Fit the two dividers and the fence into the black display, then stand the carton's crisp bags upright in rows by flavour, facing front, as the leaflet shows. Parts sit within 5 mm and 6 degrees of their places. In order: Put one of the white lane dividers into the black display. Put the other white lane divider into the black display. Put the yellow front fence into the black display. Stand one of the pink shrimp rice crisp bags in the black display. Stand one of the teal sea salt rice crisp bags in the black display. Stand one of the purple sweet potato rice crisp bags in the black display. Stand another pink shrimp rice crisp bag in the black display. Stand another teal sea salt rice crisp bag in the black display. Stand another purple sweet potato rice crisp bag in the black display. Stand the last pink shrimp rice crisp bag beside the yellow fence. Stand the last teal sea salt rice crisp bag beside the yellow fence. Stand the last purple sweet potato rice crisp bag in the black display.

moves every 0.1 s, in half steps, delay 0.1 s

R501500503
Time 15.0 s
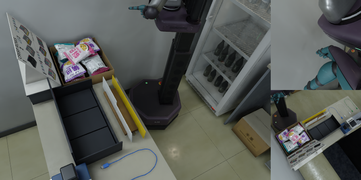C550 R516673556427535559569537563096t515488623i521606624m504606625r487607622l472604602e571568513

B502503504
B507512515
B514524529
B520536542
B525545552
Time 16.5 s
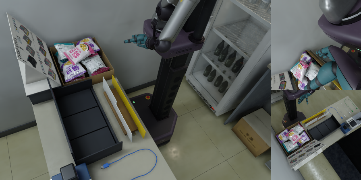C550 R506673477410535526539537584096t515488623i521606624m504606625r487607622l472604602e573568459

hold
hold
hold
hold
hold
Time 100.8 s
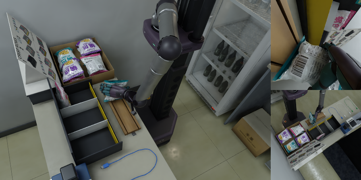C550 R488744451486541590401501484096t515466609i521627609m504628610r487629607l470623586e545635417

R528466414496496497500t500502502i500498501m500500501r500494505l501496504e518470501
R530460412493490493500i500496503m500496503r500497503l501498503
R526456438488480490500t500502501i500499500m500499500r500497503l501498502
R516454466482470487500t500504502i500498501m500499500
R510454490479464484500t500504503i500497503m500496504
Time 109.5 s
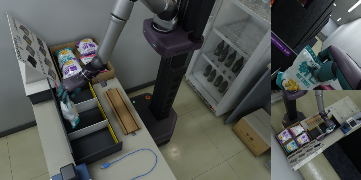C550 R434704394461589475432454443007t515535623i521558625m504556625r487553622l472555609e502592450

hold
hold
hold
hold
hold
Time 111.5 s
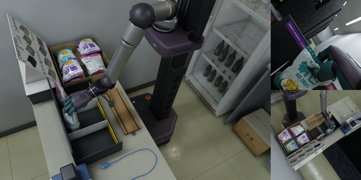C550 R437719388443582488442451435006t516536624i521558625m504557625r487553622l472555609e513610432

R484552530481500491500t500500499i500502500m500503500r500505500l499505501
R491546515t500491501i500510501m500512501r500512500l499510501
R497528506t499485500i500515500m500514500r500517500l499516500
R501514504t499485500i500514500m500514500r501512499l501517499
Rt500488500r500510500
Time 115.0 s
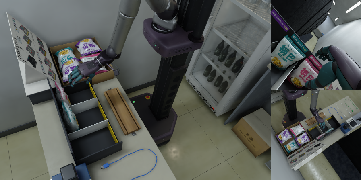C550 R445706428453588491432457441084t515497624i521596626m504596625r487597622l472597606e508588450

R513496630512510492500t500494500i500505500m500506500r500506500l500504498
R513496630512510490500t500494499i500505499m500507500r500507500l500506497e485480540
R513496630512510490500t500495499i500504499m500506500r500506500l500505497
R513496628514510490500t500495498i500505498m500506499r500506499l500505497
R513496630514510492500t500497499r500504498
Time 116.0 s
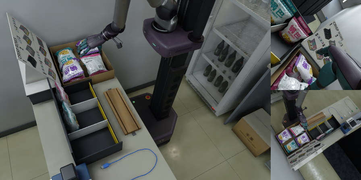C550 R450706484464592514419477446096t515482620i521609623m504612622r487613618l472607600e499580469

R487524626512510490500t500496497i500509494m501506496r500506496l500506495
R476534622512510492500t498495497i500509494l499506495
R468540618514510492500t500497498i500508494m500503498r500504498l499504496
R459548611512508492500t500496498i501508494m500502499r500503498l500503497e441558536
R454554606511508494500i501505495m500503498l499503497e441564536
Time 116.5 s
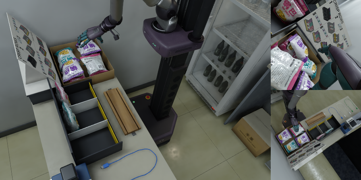C550 R447711511472593525414487450096t514475616i521617619m504620617r487620613l472615594e488585480

R451558603511508494500t501496498m500503498r501502498l499504496e442568538
R451560603511508494500t501498499i500502497e446568541
R449558600511508494500t500497498i500503496m500502498r500502498l499504496
R452556595511508494500t500497498i500503497m500502498r500503498l499504496
R461544578509506496500
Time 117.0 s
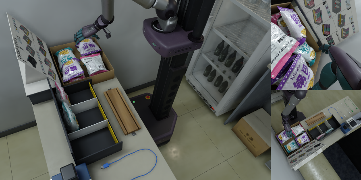C550 R436724534479592534411496455096t515471613i521622614m504623615r488623611l472618592e476600489

R473532558507504497500
R486518532
R496506513502502500500
R500500502
hold
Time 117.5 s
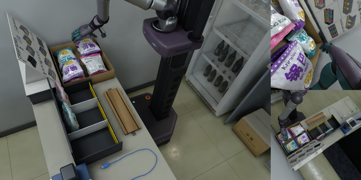C550 R431731545482590539410500457096t515469612i521624612m504625613r488626609l471621588e472608495

hold
hold
hold
R502500498
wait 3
R510522500492498497500t500504503i500495504m500495504r500494504l501495505
R516546499487498494500t500506503
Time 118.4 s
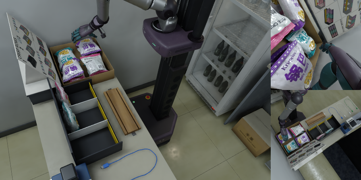C550 R431731545482590539409500458096t515469612i521624612m504625613r488626609l471621588e472608495

R516568501487498494500t500505503i500495504m500495504r500495504
R512576502
R508578501
R508574501
R508566501t500497498i500498501m500499500r500495503l500495504
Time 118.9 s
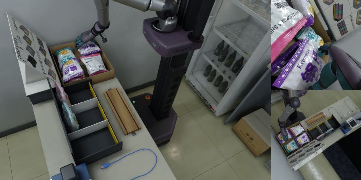C550 R433746545485593533410501456096t515474615i521619616m504619618r488620614l472616593e468618501

R508554501t500501501i500496502m500498501r500494504
R506532501t500503502i500489507m500489507r500489506l500491507
Rt501511506i500489507m500489507r500488505l500489507
R502500500t501512507i500488506m500488506r500488504l500490507
R502498500t501512507i500485504m500488503r500490502l501491505
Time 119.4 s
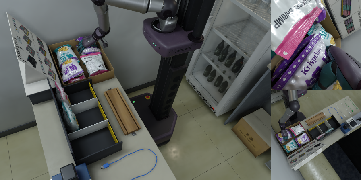C550 R434754545485593533410501457096t514477617i521610622m504609624r488607620l472605602e466627502

R502496500t501498499i500487502m500488501r500486501
R502494500t501495496i500490501m500488500l501495502
R502494500i500494500m500490500r500496500l500498501
Ri500494500m500495500r500497500
Rt500503501i500498500m500501500r500497500l500496502
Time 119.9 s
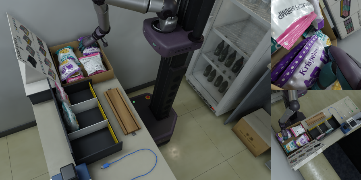C550 R434753545485593533410501456096t515475616i521595625m504593625r488593622l472597606e466626502

R502498502t500508504i500497501m500501500l500493503
Rt501511505i500496501m500499500
Rt501510504
hold
hold
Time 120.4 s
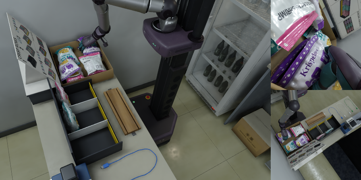C550 R434753545485593533410501456094t515483620i521591626m504593625r488590622l472592608e466626502

hold
Ri500498500
hold
Rt500503501i500498500m500499500r500499500
Ri500498500
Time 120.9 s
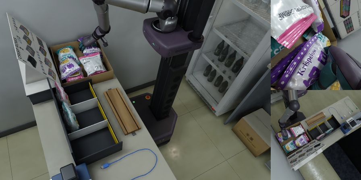C550 R434753545485593533410501456091t515485620i521589626m504592625r488590622l472591608e466626502

Rt500503501
Rt500503501i500498500m500499500r500499500l500498501
Rt500503501m500498500r500498500
Rt501506502i500495500m500496500r500496500l500495501
hold
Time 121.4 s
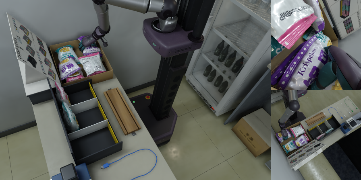C550 R434753545485593533410501456087t514487621i521588626m504590625r488588622l472591609e466626502

Rt501506502m500497500r500497500l500496500
Rt501506502i500496500m500497500r500497500l500497500
Ri500495500m500496500r500496500l500497500
Rt501511503i500489499m500491499r500491500l500491500
Rl500491500
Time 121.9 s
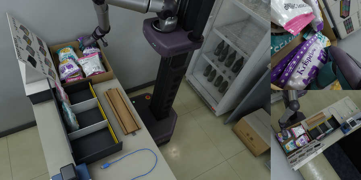C550 R434753545485593533410501456079t515491623i521584625m504585625r488582622l473585609e466626502

Rt500511503m500493499r500493500l500492500
Rt502508502r500495500l500495500
R502496498t501506501i500497500m500498500
R502474502t499506501i500498500e503482492
R503452505t499506502l500498500
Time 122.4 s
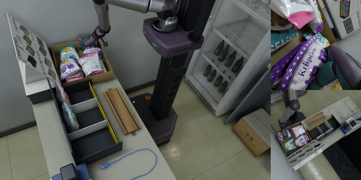C550 R434752545485593533410501457070t516492624i521577625m504577624r488573622l473576609e466625502

R507426505t499505501
R509412506m500500501
R511408506t499503500i500500501
R511412504t499501500
R508430503r500498500l500498500
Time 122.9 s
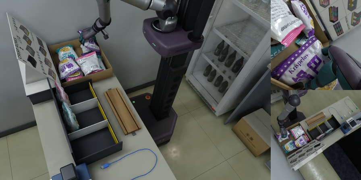C550 R435736546485593533410500456066t515496625i521576625m504577625r488573622l473575609e469612501

R506450501t500501500i500499500l500498500
R504472501t500501500m500499500
hold
Rt500507500i500514500m500511500r500516500l500517500
Rm500514500
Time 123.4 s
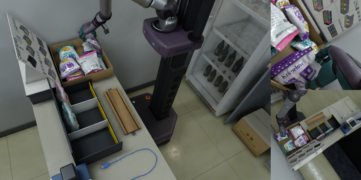C550 R436728546485593533410501456065t515496625i521576626m504577626r488571622l473574609e473603500

Rm500511500
Rm500505500r500508499l500505499
hold
hold
hold
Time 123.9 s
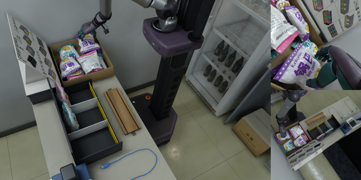C550 R436728546485593533410501456072t515503625i521590626m504590626r488590621l473590609e473603500

hold
hold
hold
hold
hold
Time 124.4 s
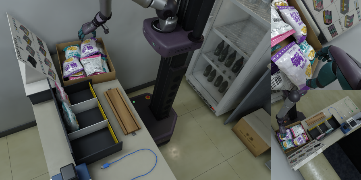C550 R436728546485593533410501456072t515503625i521590626m504590626r488591621l473590609e473603500

hold
hold
hold
hold
hold
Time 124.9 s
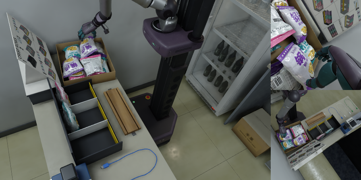C550 R436728546485593533410501456072t515503625i521590626m504590626r488591621l473590609e473603500

hold
hold
hold
hold
hold
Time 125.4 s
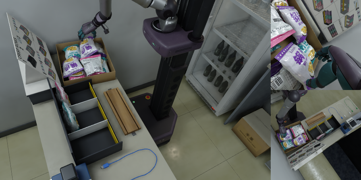C550 R436728546485593533410501456072t515503625i521590626m504590626r488591621l473590609e473603500

hold
hold
hold
R515492472488502498500
R530484445479504494500
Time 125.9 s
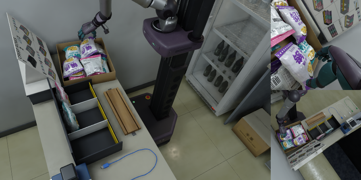C550 R436728546485593533410501456072t515503625i521590626m504590626r488591621l473590609e473603500

R546478417467508490500e527452499
R552476402462508487500
R556476394460510485500
R556474392458510484500
R556476392458510484500
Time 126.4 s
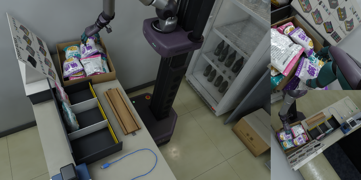C550 R446724526494599509407498462072t515503625i521590626m504590626r488591621l473590609e478594501

R556476394458510484500
R556478394458510484500
R556480394458510484500e513482504
R558486393456508486500e504494503
R558494393456508486500
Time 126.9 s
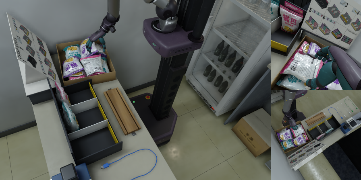C550 R458719502504598478405498470072t515503625i521590626m504590626r488591621l473590609e484586502

R558502393456510486500
R556510392458510484500
R556518392458510484500
R558524393458510484500
R558528393458510486500
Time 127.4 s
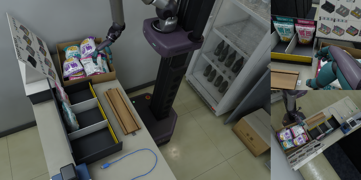C550 R470720477512585449403500477072t515503625i521590626m504590626r488591621l473590609e480591503

R558530393458510486500
R558532393458510486500e449606491
R558532393458510486500
R559532391458510486500
R558532393460510487500
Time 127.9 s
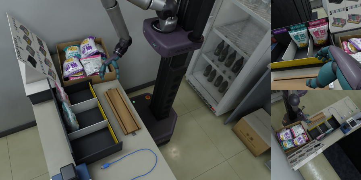C550 R482726452515563424401504484072t515503625i521590626m504590626r488591621l473590609e470611502

R555536400462508487500
R549542411466508488500
R535552439475506491500
R521560465t500494500i500507500m500507500r500507500l500507497
R510558488494502499500t500483498i500518498m500519499r500515499l499516492
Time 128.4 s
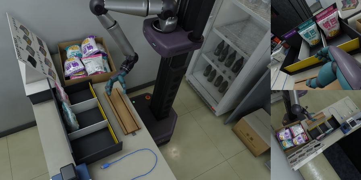C550 R492734433515542410401509488072t515503625i521590626m504590626r488591621l473590609e465639499

R505552497t500476493i500529489m500524493r500525493l499524485
R506534501t501473488i500525487m500528487r500531485l497528479
Rt501478486i500517489r500523487
R508504503t498487490i500512491m500512491
R508498503t499495495m500506495r500504497
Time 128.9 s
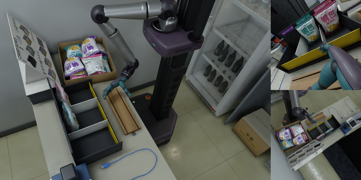C550 R493743432514540409401509489096t516469612i521622613m504624614r488626608l470621588e466651498

Rt499498498
Ri500501499
Rl500501499
hold
hold
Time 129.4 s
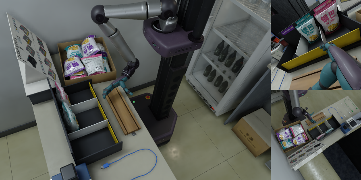C550 R493743432514540410401509489096t515466609i521627609m504628610r488628607l470623586e466651498

hold
hold
hold
hold
hold
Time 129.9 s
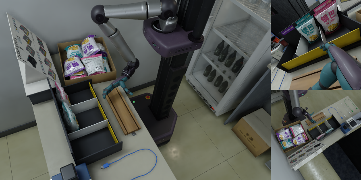C550 R493743432514540410401509489096t515466609i521627609m504628610r488628607l470623586e466651498

hold
hold
hold
hold
hold
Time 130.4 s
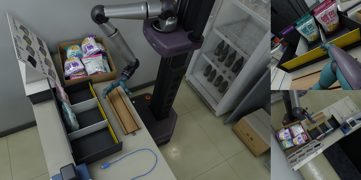C550 R493743432514540410401509489096t515466609i521627609m504628610r488628607l470623586e466651498

hold
hold
hold
hold
hold
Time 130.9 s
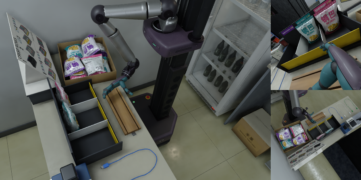C550 R493743432514540410401509489096t515466609i521627609m504628610r488628607l470623586e466651498

hold
hold
hold
R487484524512496500500t500501500i500499500
R473470548526494503500t500501501r500499501l500499501e492404497
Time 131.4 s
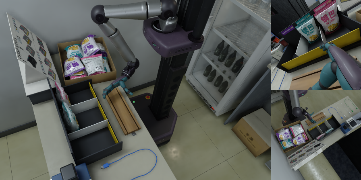C550 R493743432514540410401509488096t515466609i521627609m504628610r488628607l470623586e466651498

R461456570538492505500i500499501m500499501
R457452578544490506500t500501502i500501500m500501500r500498502l500499502
R455450581544490506500t500503502i500499501m500499501
R453450581546490504500t500502502i500498502m500498502r500498501l501499502
R453450581546490504500t500502501i500498501m500499501r500499501
